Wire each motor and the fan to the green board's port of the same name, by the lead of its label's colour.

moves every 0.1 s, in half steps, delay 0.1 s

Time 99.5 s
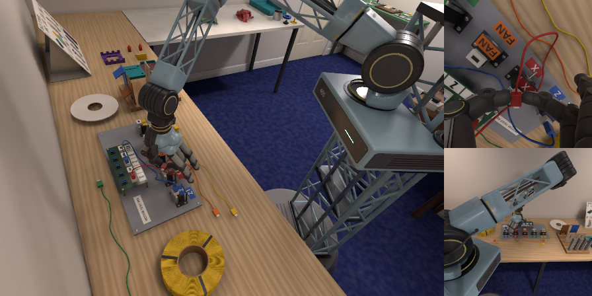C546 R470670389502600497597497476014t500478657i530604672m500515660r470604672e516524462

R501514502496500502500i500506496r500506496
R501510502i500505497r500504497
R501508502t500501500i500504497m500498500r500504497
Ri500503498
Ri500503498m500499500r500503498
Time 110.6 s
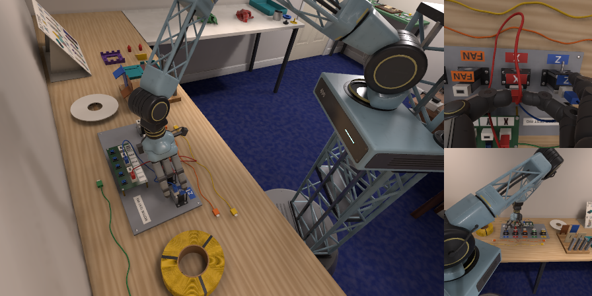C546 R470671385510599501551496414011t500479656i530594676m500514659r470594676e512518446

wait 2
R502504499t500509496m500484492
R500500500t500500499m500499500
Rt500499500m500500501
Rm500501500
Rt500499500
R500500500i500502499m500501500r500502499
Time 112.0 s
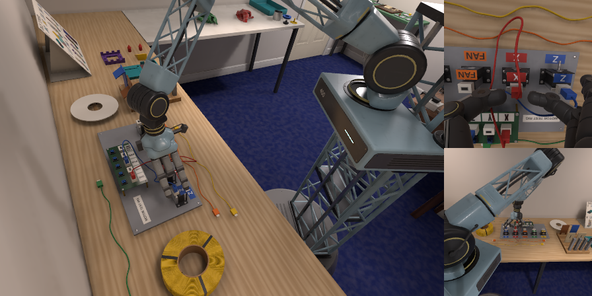C546 R470667385510599501551496414033t500469658i530612667m500526660r470614665e514514447

R501436497499500512500m500499500
R500436500499500512500i500505496e533440504
R500448500500500509500e529454504
R500464500501500506500r500501499e519470502
R500482500e511484499
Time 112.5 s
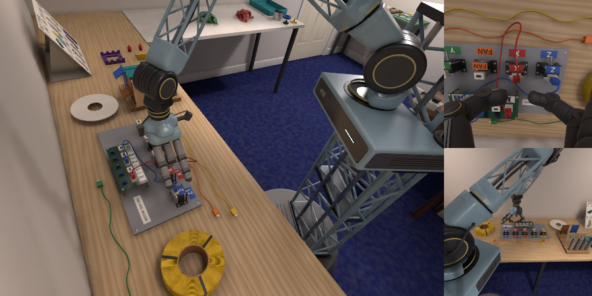C546 R470652385501600500552500414031t500472657i530625657m500526660r470624658e521500447

R500494500
hold
hold
R514500491498512501500
R531500481498526501500
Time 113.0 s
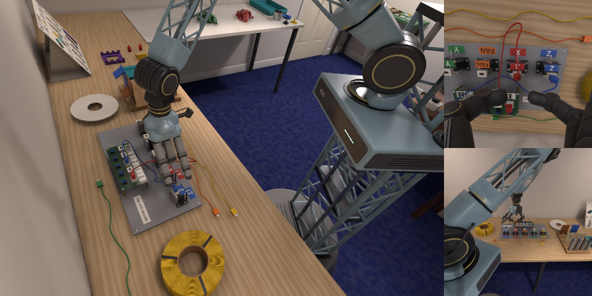C546 R470650385500600501552501414031t500472658i530625657m500526660r470624657e523498447

R553498466498544501500
R571500458497556499500
R582500453497564499500
R584502454497568499500e519454427
R580504453497570499500
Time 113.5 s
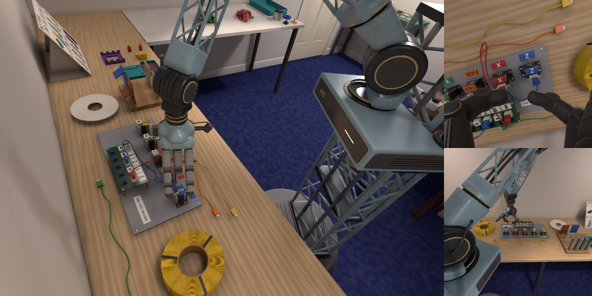C546 R484650376500600499513499401031t500472658i530625657m500526660r470625657e526489434

R576508455497568499500
R567512459497562499500
R561516465498556501500
R549520472498550501500
R540522477498544501500e511492420
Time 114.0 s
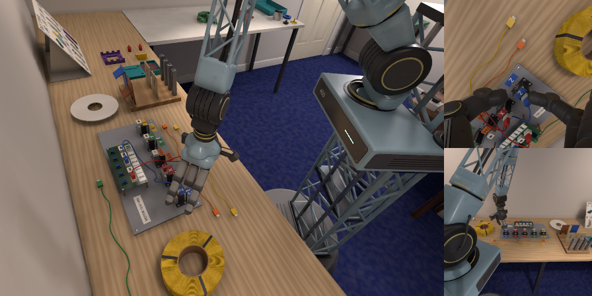C546 R502652365498600497456496410031t500472658i530625657m500526660r470625657e531479410

R534524479498540501500e508500423
R532528483498540501500e510502413
R528534485498538501500e512510404
R523538487501536502500e514516398
R519540489501534502500e516522397
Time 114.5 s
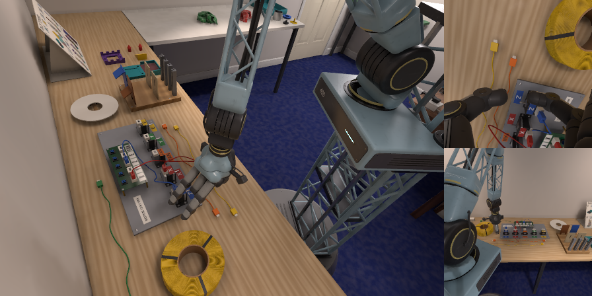C546 R511659359496600496426494433031t500472658i530625657m500526660r470625657e533479388

R518544491501532502500e512532395
R514556493499528503500e507546393
R509558496499520503500e502552406
R502550499501512502500e499548428
R500532500
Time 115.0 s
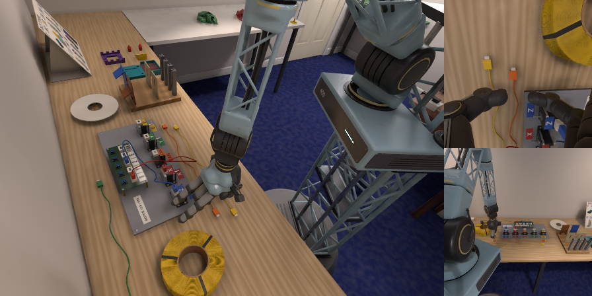C546 R515672357494600497411493455031t500472658i530625657m500526660r470625657e534488364

R500510500500500500500
hold
hold
hold
R500508500
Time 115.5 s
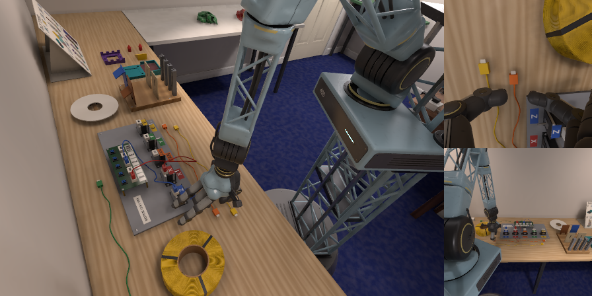C546 R515676357494600497410493456031t500472658i530625657m500526660r470625657e534492359

R503518501
R504532500500502500500
R505540502
R504542503
R503536501
